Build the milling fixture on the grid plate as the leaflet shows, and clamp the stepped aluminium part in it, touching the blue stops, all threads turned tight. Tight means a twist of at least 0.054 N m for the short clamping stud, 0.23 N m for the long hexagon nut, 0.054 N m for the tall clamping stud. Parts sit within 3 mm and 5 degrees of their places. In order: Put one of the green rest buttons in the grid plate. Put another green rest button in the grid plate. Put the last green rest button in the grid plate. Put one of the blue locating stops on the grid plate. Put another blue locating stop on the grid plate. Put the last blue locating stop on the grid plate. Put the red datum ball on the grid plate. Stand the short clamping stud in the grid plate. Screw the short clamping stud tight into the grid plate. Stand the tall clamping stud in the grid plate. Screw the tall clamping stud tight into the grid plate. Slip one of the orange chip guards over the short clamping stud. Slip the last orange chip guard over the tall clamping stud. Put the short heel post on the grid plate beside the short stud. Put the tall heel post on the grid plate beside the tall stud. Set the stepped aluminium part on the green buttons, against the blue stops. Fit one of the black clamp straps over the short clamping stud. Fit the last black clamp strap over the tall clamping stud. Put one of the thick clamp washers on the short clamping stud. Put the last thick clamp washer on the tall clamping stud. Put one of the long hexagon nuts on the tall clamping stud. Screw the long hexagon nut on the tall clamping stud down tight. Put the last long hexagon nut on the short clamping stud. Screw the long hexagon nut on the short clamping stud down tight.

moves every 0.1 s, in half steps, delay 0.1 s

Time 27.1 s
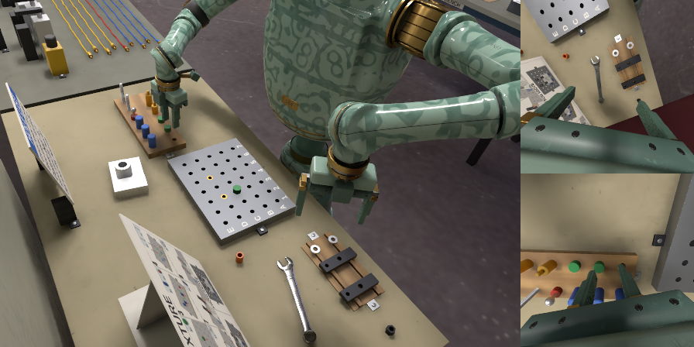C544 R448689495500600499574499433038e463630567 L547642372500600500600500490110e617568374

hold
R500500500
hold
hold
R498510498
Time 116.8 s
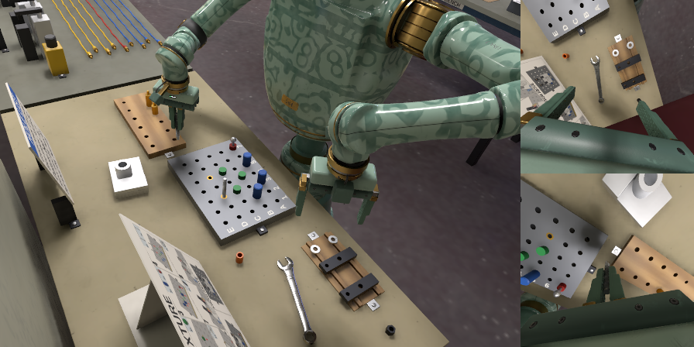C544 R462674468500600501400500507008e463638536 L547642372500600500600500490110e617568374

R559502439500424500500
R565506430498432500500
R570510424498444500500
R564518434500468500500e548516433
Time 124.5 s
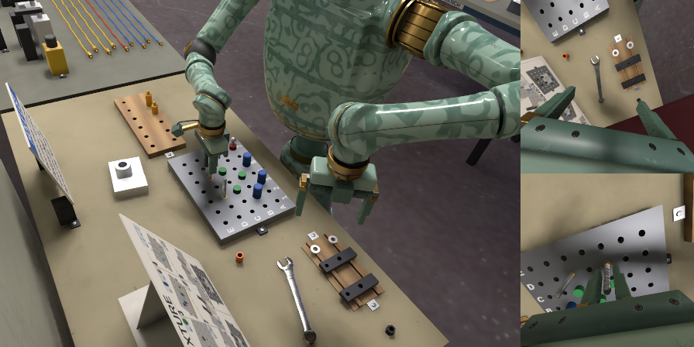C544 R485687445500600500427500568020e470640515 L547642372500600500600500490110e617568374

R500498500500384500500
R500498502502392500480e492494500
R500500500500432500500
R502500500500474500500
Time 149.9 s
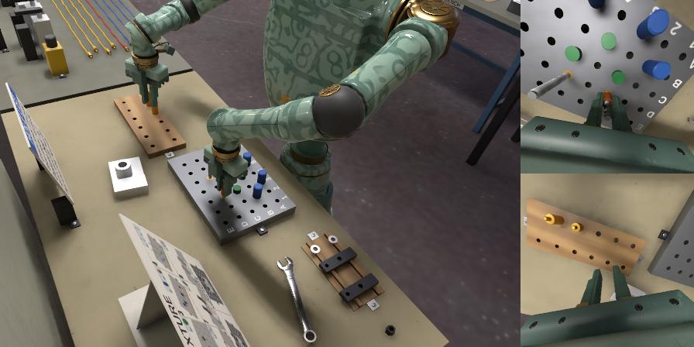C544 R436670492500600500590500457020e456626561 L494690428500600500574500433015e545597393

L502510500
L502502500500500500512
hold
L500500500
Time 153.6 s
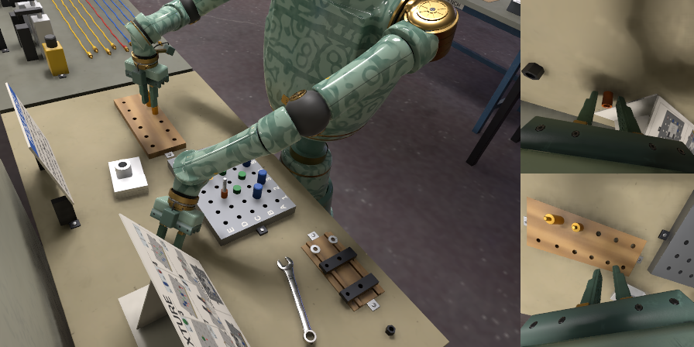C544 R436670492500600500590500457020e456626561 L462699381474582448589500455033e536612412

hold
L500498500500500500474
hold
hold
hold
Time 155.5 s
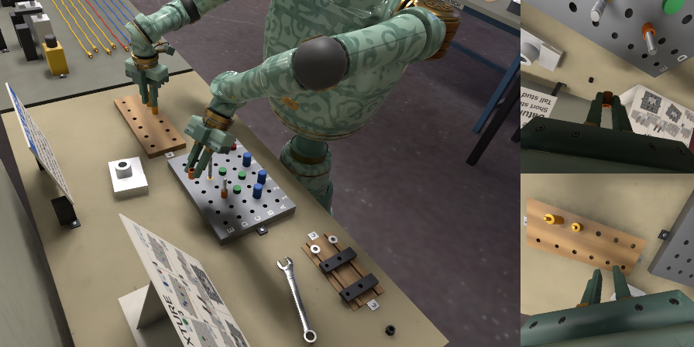C544 R436670492500600500590500457020e456626561 L477665426462581455577500436016e531576406

L532502596500506500500e471508549
L524518569
L513528536
L504528511
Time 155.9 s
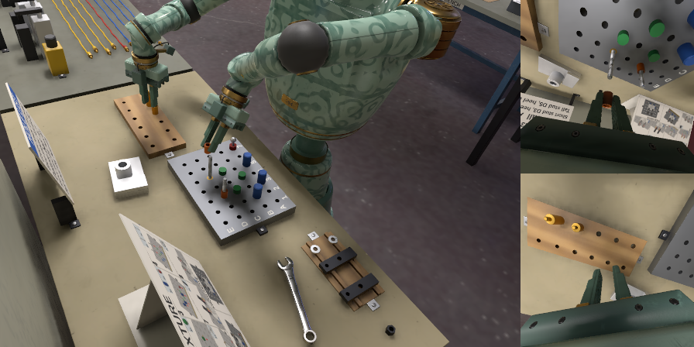C544 R436670492500600500590500457020e456625561 L483668444461581456575500433016e526579415

L500516502
hold
L502500500
hold
hold
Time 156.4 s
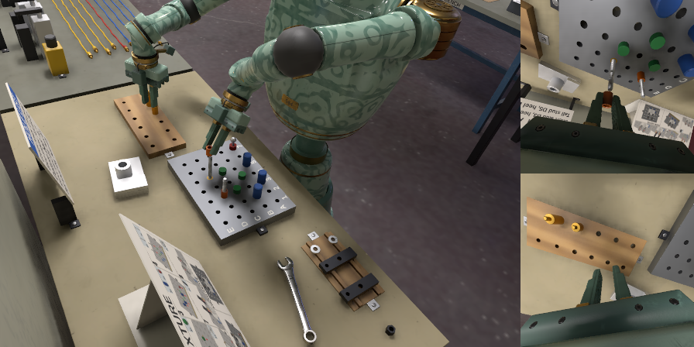C544 R436670492500600500590500457020e456625561 L483670444461581457574500433016e526581415

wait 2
L502502500
L504504501
L504502501
L504502501
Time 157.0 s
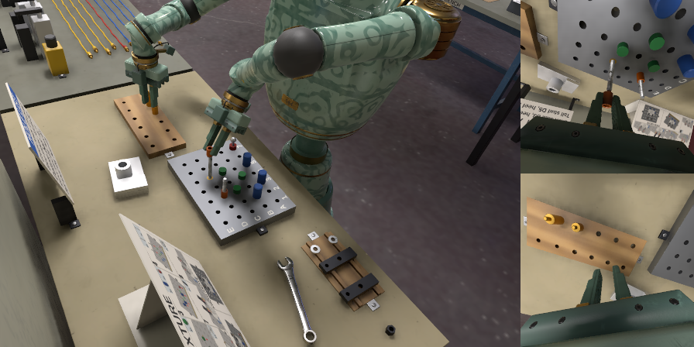C544 R436670492500600500590500457020e456625561 L484671444461581457575500433016e526581415

L502504500
L500508500
L500510500
L500508500
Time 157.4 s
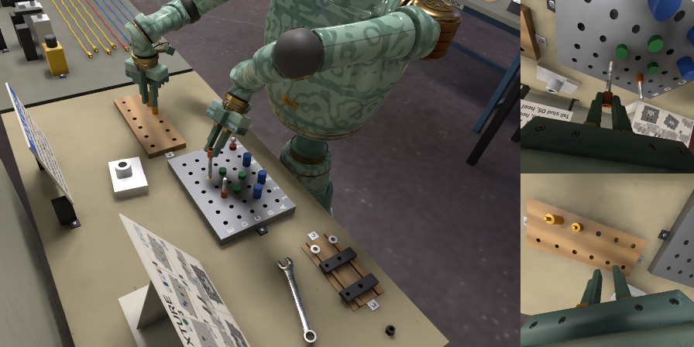C544 R436670492500600500590500457020e456625561 L484672444461581456575500433016e526583416

L502504502
hold
L502500500
hold
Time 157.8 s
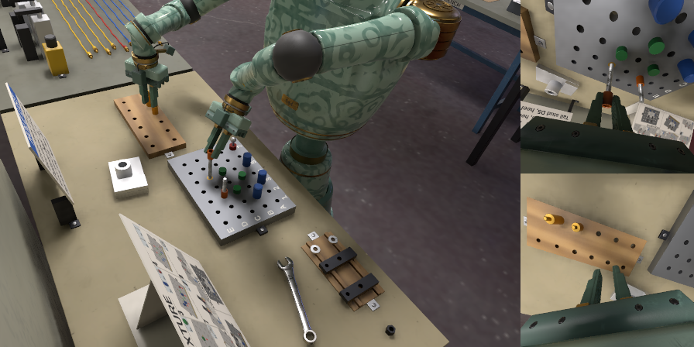C544 R436670492500600500590500457020e456625561 L484673444461581457574500433016e526583416

hold
L500516500
L500534500
L502546502
L502552502
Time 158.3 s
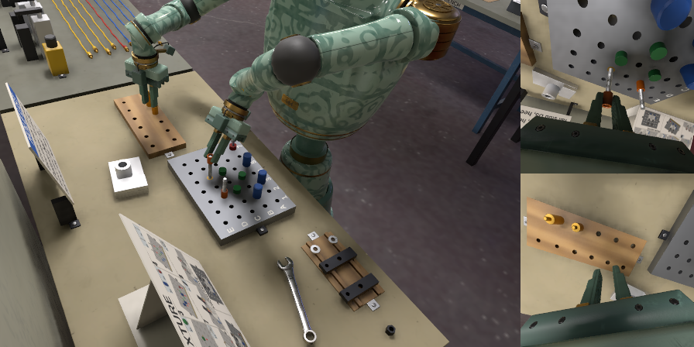C544 R436670492500600500590500457020e456625561 L484680444461581456575500433016e526588417

L500552502
L502550502
L502538502
L502524502
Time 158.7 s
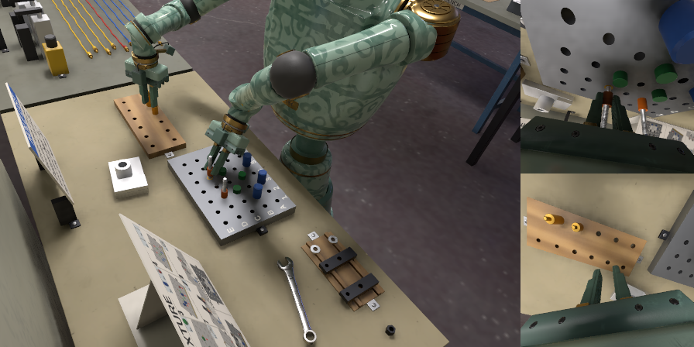C544 R436670492500600500590500457020e456625561 L484690444461581456575500433016e526596420

L502512502
L502504502500500500512
hold
hold
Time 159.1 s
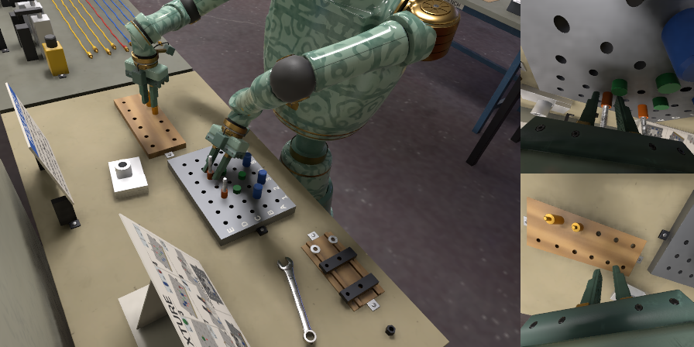C544 R436670492500600500590500457020e456625561 L484692444461581456575500433028e526598420

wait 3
L500498500
hold
L500498500
hold
hold
R499502516 L502482500
R496506540500500500516 L500464500e499476486
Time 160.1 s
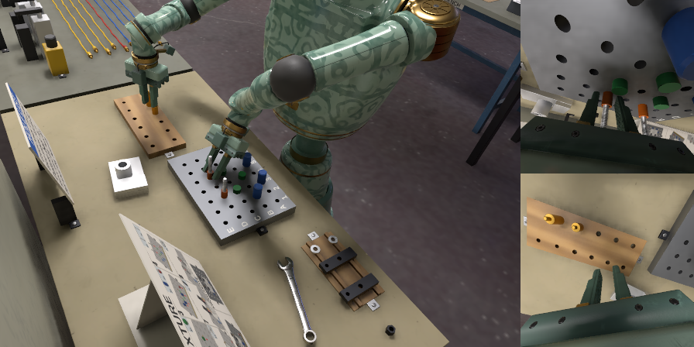C544 R436671493500600500590500457020e457625562 L484690444461581456575500433028e526596420

R493510567500502500500 L500454500
R491516587500504500500 L500448500
R492530589500504500500e531478573 L500444500
R493544575502504500500e535492554 L500446500
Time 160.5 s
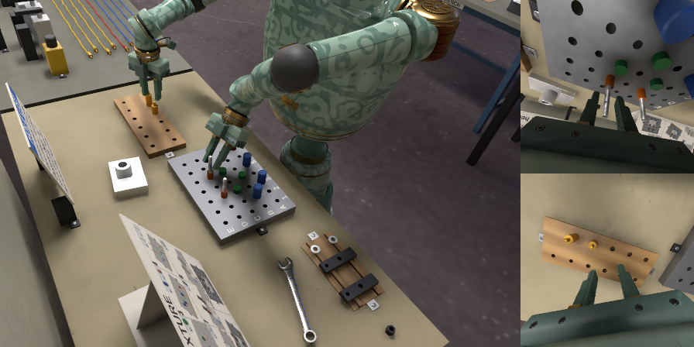C544 R434675510500600499589500455036e462620577 L484679444461581457574500433028e526588417

R495546546e528504529 L502444498
R498538521e518514509 L504440491502500498500
R501522506500500500500 L524438469507500493500
L546438446512500489500
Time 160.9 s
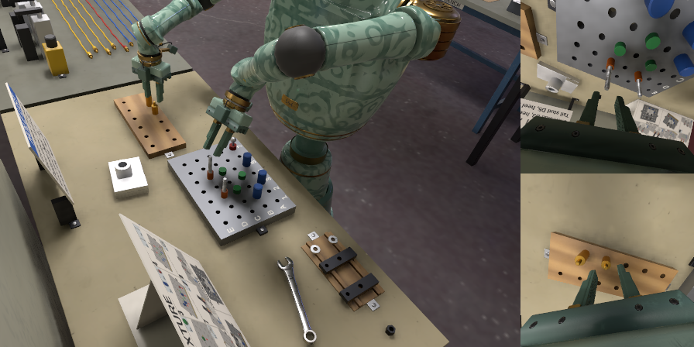C544 R433683517500600500589500454036e466622581 L486666442463583458574500433028e528577411

L563446428517500484500
L573458418522498479500
L578470413524498477500
L580478412526500476500e628482405
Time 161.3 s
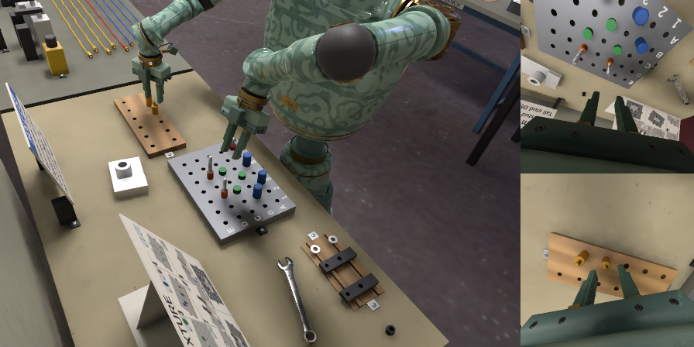C544 R434683517500600500589500454036e466622581 L503656422477594474574500433028e548567389

L580482412526500476500
L582486412526498476500
L582490412526498476500
L580496410522500479500
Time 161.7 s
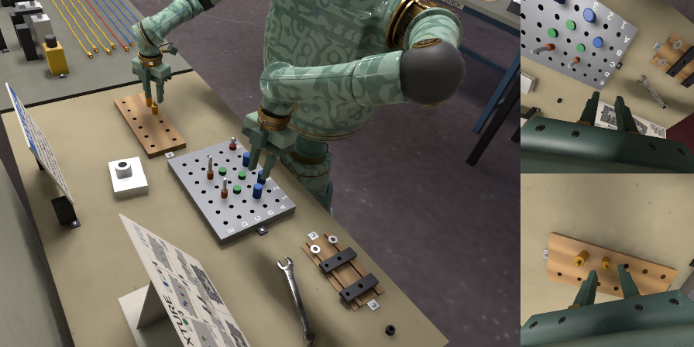C544 R434683517500600500589500454036e466622581 L518653405491599490574500433028e576564375

L578504411517500484500e604510479
L573510416514498487500e595522485
L555518438e564522493
L533522463501500496500e532518496
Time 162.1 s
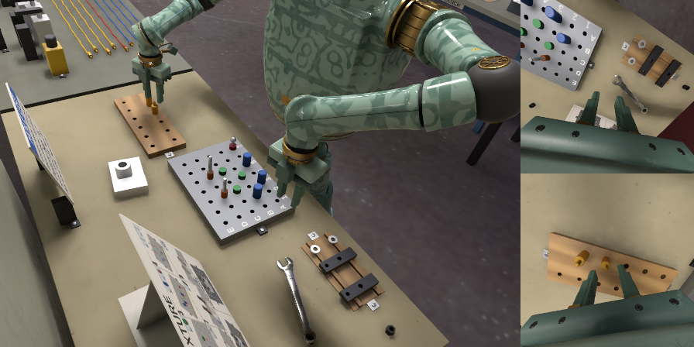C544 R434683517500600500589500454036e466622581 L532654388499600501575501433028e595567371

L515516483
hold
hold
hold
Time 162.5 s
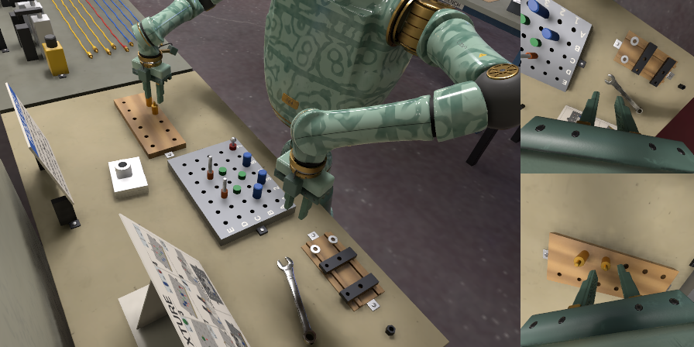C544 R434683517500600500589500454036e467622581 L534657386500600500574500433028e597569371

hold
hold
hold
R498500502 L500500502
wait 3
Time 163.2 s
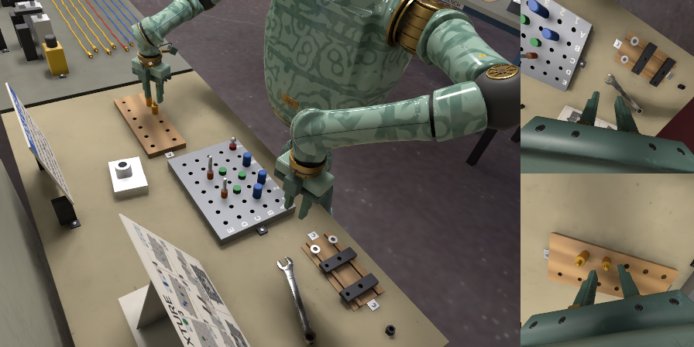C544 R433683517500600500589500454036e467622581 L534657386500600500574500433028e597569371

R498510502
R497522505
R499534504
R500540502
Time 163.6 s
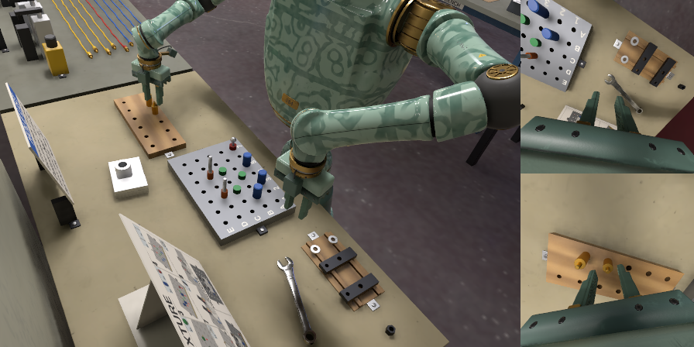C544 R433688518500600500589500454036e468624580 L534657386500600500574500433028e597569371

R502536500
R502528500
R500516500
hold
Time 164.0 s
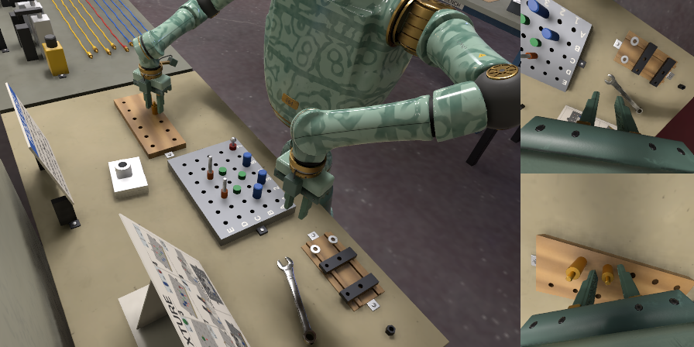C544 R433694518500600500589500454036e470627578 L534657386500600500574500433028e597569371

R500498500
R500498500500502500473
hold
R500500500500500500500
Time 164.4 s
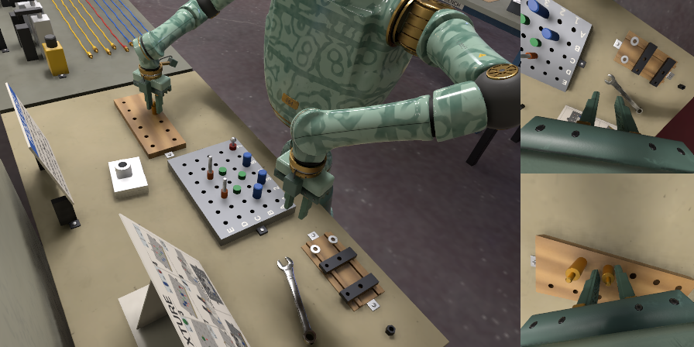C544 R433694518500600500588500453019e470627578 L534657386500600500574500433028e597569371

hold
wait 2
R500486500e497500505
R500470500
R502456498
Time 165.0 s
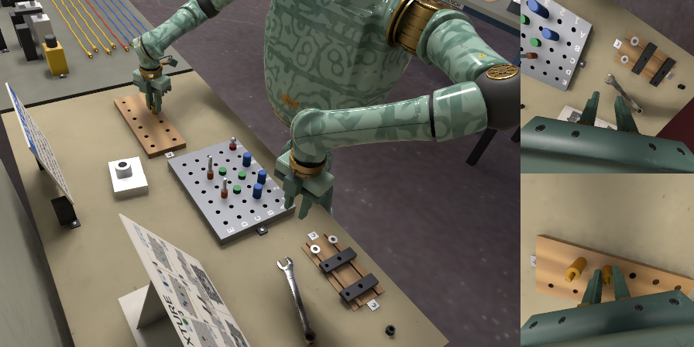C544 R433692517500600500589500453019e469627579 L534657386500600500574500433028e597569371

R506448491
R523440463500502500500
R539436433500504500500
R550444412500506500500
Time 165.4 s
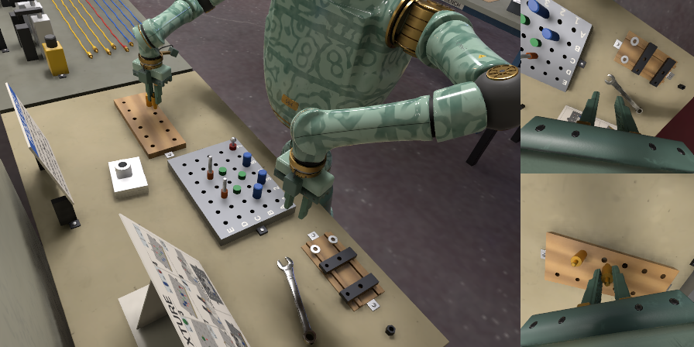C544 R436680512499600500588500453019e464623577 L534657386500600500574500433028e597569371

R555456401500508498500e472528422
R559468396500510498500
R560476394498510500500
R562482394498510500500
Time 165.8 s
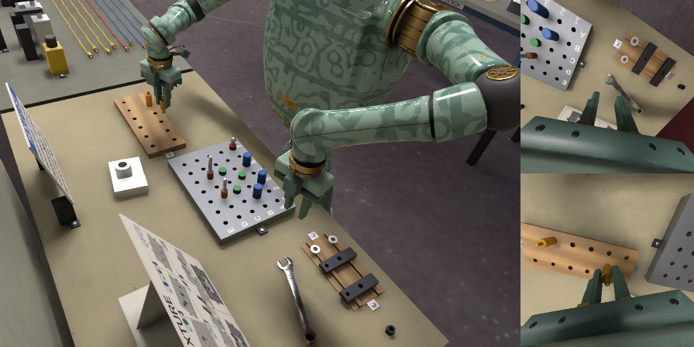C544 R448672490500600501585500447019e457628558 L534657386500600500574500433028e597569371

R562486394498510498500e492522391
R560492394498510500500e502520387
R562496394498512500500e510514388
R562498394498512500500e520510388
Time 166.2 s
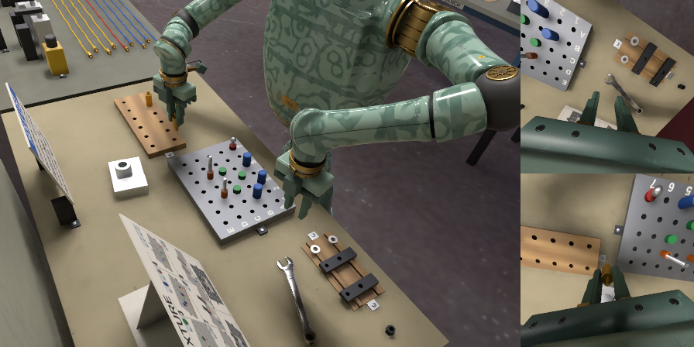C544 R461670467500600501580501441019e457632533 L534657386500600500574500433028e597569371

R562502394498510500500e531510390
R562508394498508500500e542510394
R560514394498508500500e553508399
R559524396498508498500e565506407
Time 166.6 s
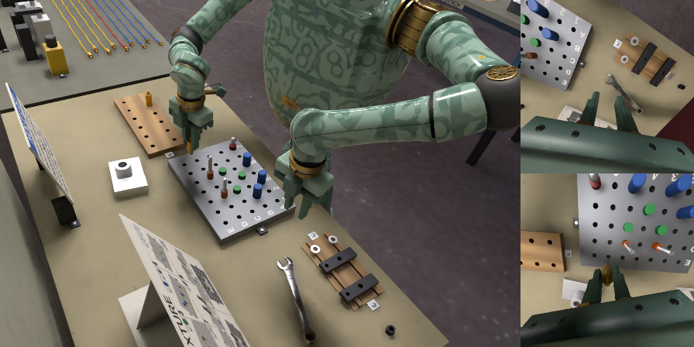C544 R475671443500600501576501435019e465633509 L534657386500600500574500433028e597569371

R556534403
R544546426496502501500
R529554451
R514548477
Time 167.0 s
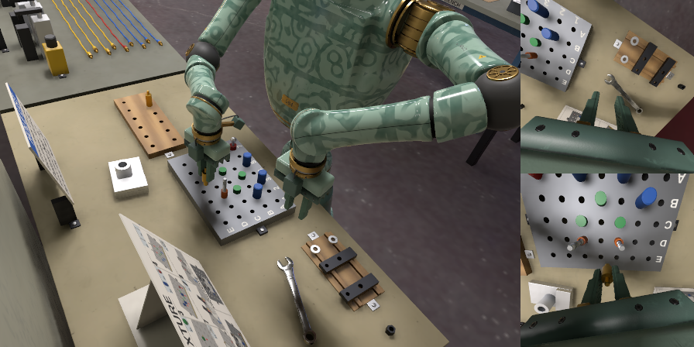C544 R485680424500600501574501432019e478633494 L534657386500600500574500433028e597569371

R503534495
R498520502
hold
R500500502
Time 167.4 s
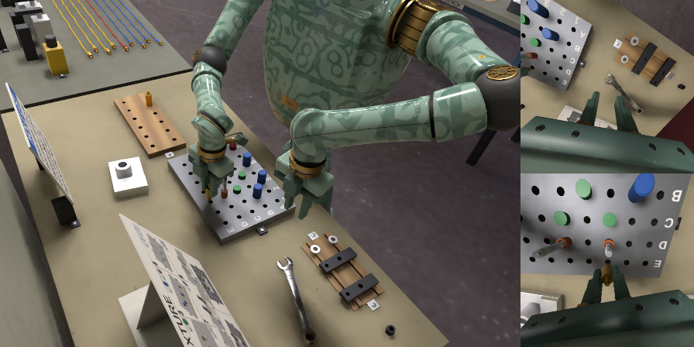C544 R486686422500600500574500432019e479634494 L534657386500600500574500433028e597569371

hold
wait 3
R502500502
R505502503
R505502503
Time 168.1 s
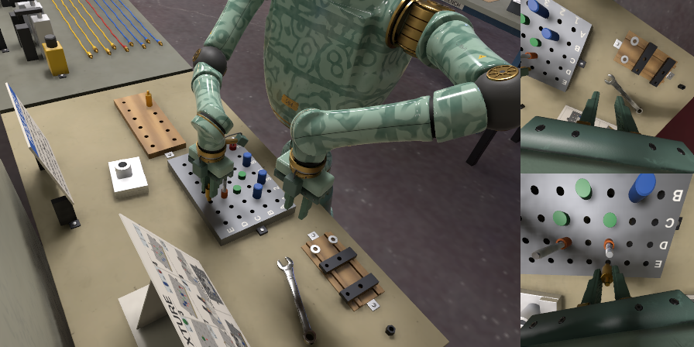C544 R486687422500600500574500432019e480635494 L534657386500600500574500433028e597569371

R504502501
hold
R502500502
R502502502
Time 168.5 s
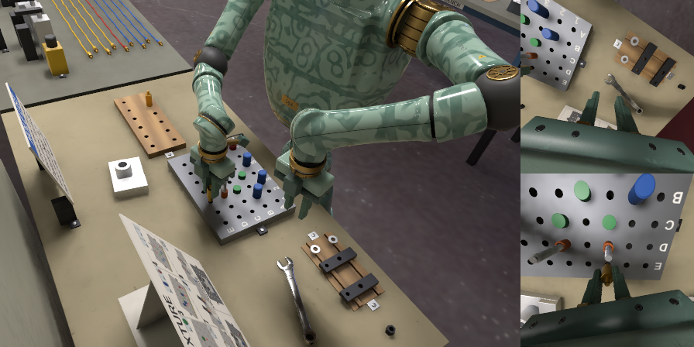C544 R487687423500600500574500432019e480635495 L534657386500600500574500433028e597569371

R500506502
R500508500
R500510500
R500510500
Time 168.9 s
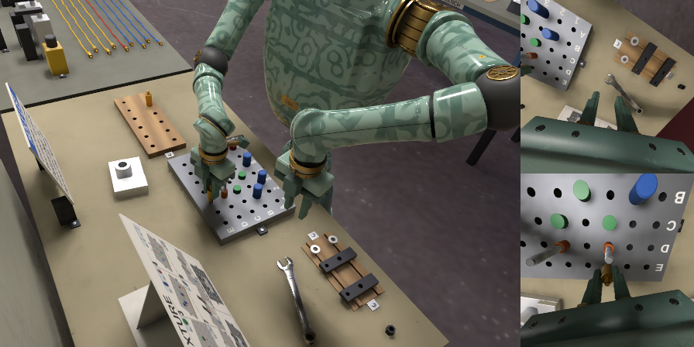C544 R487689423500600500574500432019e480635495 L534657386500600500574500433028e597569371

R500510502
R502510502
R500510500
R500508500
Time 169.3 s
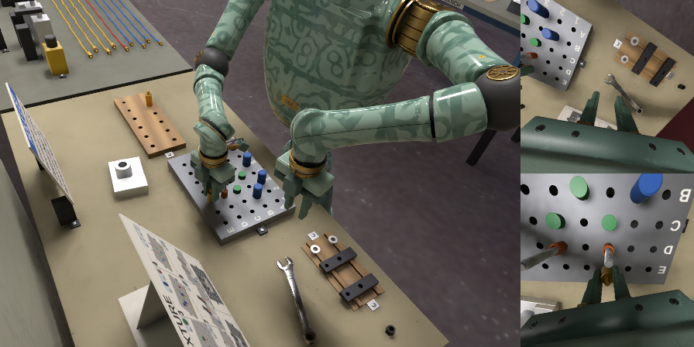C544 R487692423500600500574500432019e481636495 L534657386500600500574500433028e597569371

hold
R502500502500500500511
hold
R500498500
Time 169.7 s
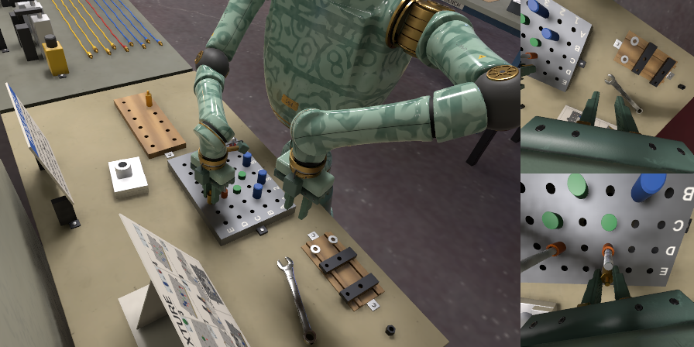C544 R487692423500600500574500432030e481636495 L534657386500600500574500433028e597569371

hold
hold
hold
R500482502
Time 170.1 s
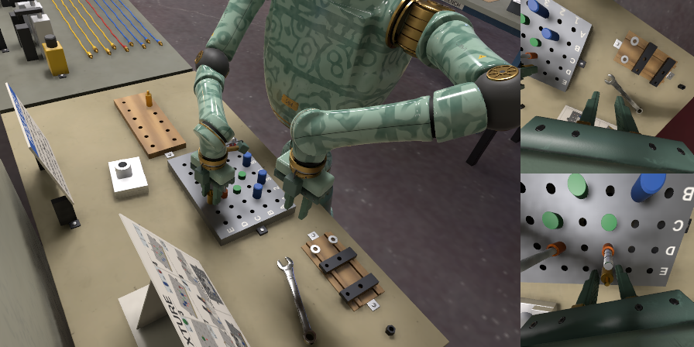C544 R487692423500600500574500432030e481636495 L534657386500600500574500433028e597569371

R500464502
R498452502
R495446507
R482444532
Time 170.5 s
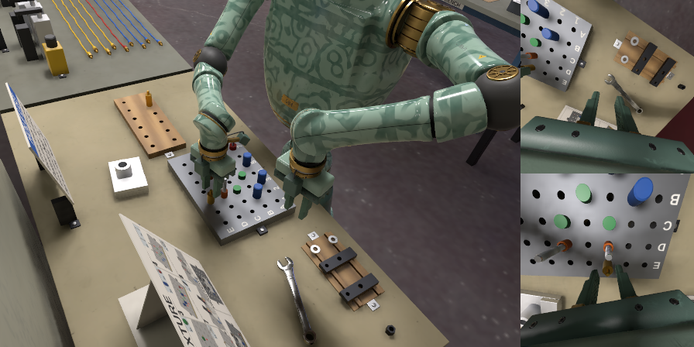C544 R487683423500600500574500432030e479635495 L534657386500600500574500433028e597569371

R468446562502500500506
R450456588
R441468604
R439478610
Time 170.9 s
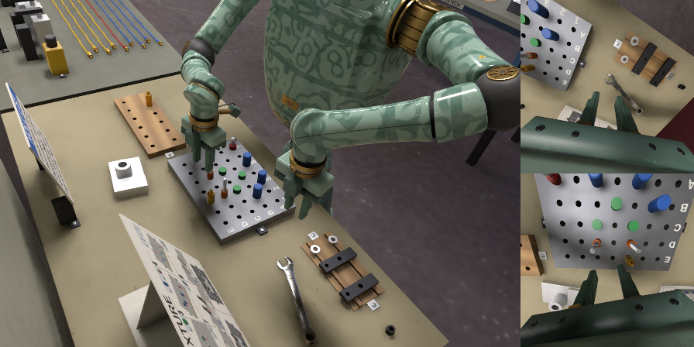C544 R477673440500600499574500432036e467635510 L534657386500600500574500433028e597569371

R437484611e446492607
R437490611e459490610
R437492611e468486613
R437494611e480482614
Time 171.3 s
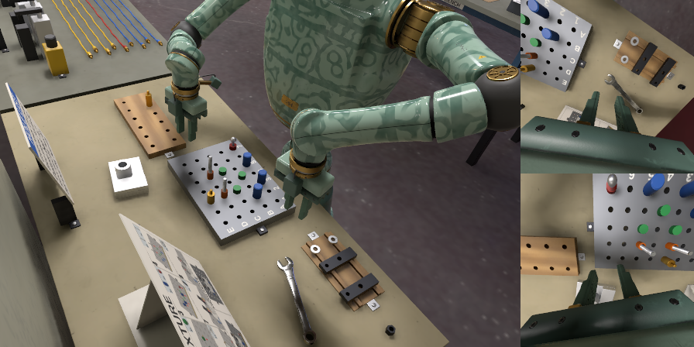C544 R463669464499600499574500432036e458633534 L534657386500600500574500433028e597569371

R437498613502500498500e491478614
R437502613e499474615
R437504613e506472611
R437506611e513466605
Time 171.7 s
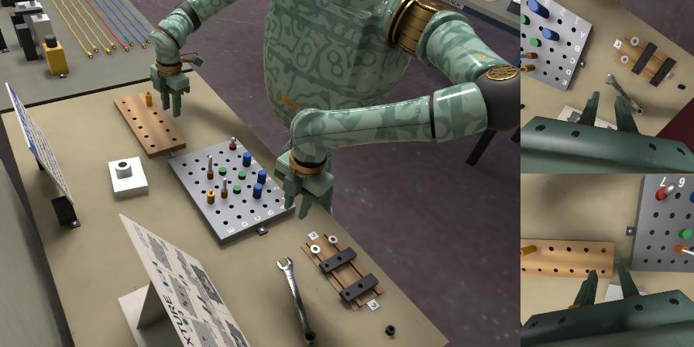C544 R450669489500600499574499432036e458628560 L534657386500600500574500433028e597569371

R439508610e518460598
R438512608502500500500e522458589
R438518608e527458580
R438526606e530466567
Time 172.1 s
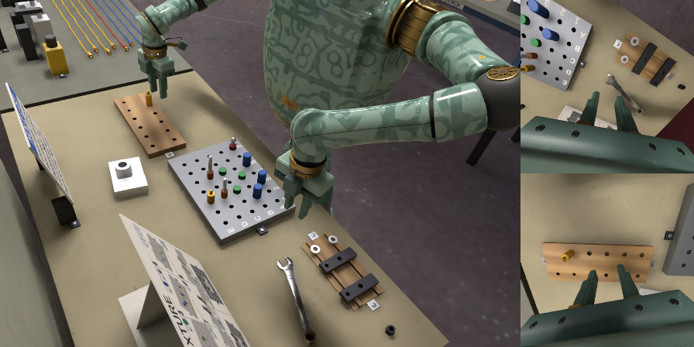C544 R436672513501600499574499433036e463619580 L534657386500600500574500433028e597569371

R444532597e531478551
R463534569502500502500e526498527
R479532537
R493522514
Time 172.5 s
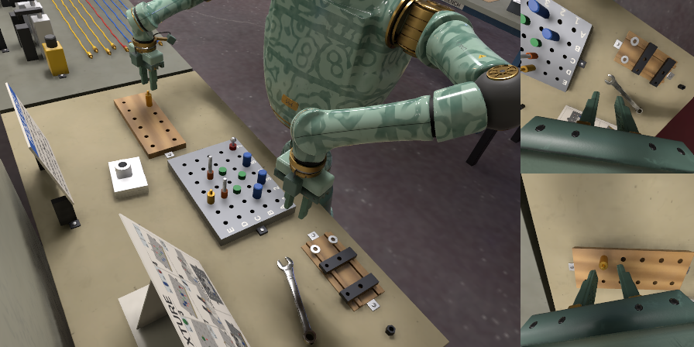C544 R427679528500600500574499433036e468617587 L534657386500600500574500433028e597569371

hold
hold
hold
hold
R498510498
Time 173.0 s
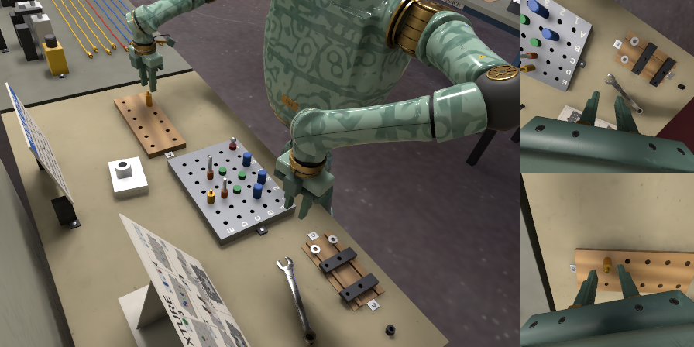C544 R427680528500600500574500433036e469618587 L534657386500600500574500433028e597569371

R495524495
R497536496
R500542498
R500540500
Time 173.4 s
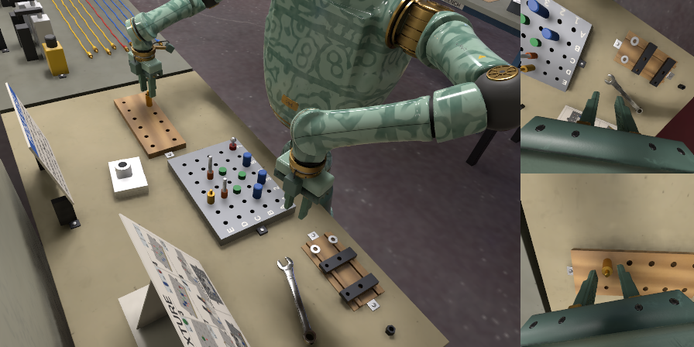C544 R427688528500600500574500433036e470623584 L534657386500600500574500433028e597569371

R500530500
R502516500
hold
hold
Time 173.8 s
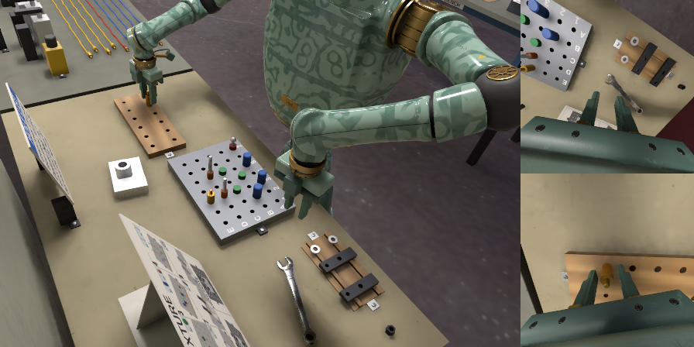C544 R427692528500600500574500432036e471625583 L534657386500600500574500433028e597569371

hold
R500500500500500500473
hold
hold
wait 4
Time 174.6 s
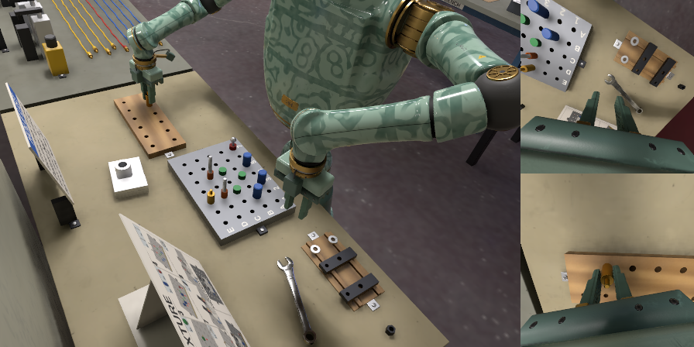C544 R427692528500600500574500432019e471625583 L534657386500600500574500433028e597569371

hold
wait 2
R500484500
R500470500e495488507
R503460495e493484507
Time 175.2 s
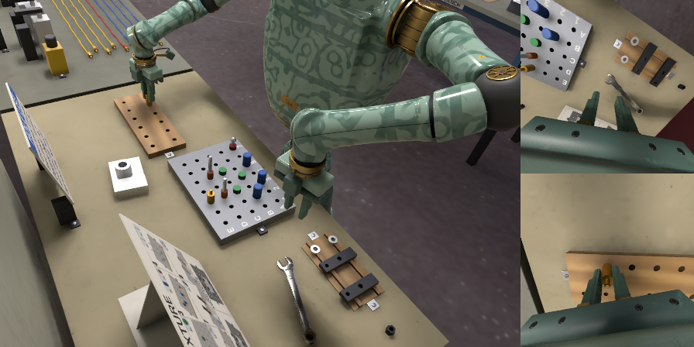C544 R426689528500600500574500433019e471624584 L534657386500600500574500433028e597569371

R511456483
R527456454
R543462422
R554470403e475526446
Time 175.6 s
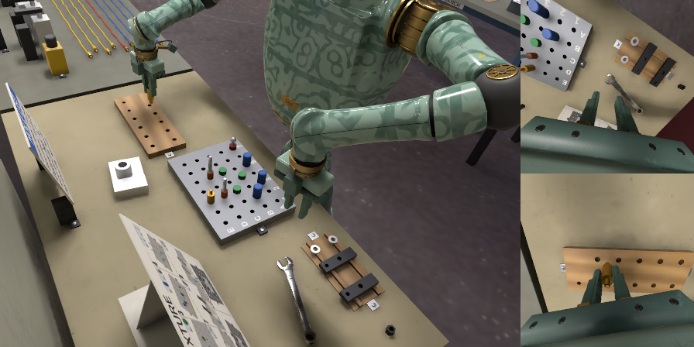C544 R432680518500600501574500432019e466622581 L534657386500600500574500433028e597569371

R560478394e478538431
R562482392e480540420
R560486392498500500500e482538412
R560490394e487534407
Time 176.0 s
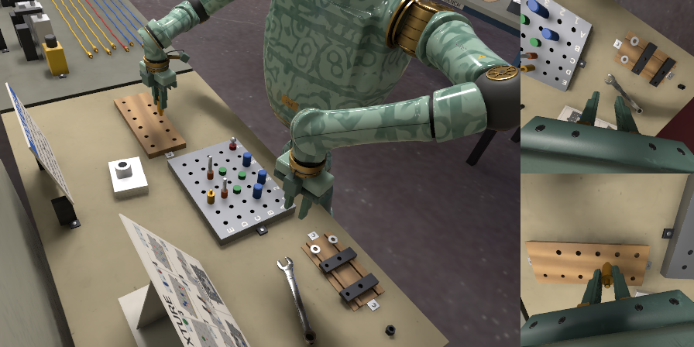C544 R445677494500600501574500432019e462630564 L534657386500600500574500433028e597569371

R562492394e492530400
R562492392e499526394
R562496392e505522393
R562498392e513518393
